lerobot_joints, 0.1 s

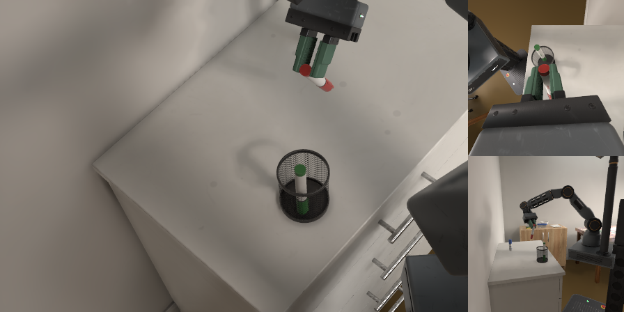R joints -27 35 81 39 95 52, 405 312 241, -65 36 -66, 51 86 -3, 15. Torso joints 525. Camera -203 352 994, 53 8 -85, -2 -99 -11
{"j1.pos": -27.5, "j2.pos": 34.6, "j3.pos": 80.6, "j4.pos": 38.8, "j5.pos": 95.2, "j6.pos": 51.6, "grip.pos": 16, "t1.pos": 524.9}

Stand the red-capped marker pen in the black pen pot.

{"j1.pos": -26.8, "j2.pos": 34.2, "j3.pos": 82.7, "j4.pos": 45.3, "j5.pos": 100.1, "j6.pos": 50.7, "grip.pos": 0, "t1.pos": 524.9}
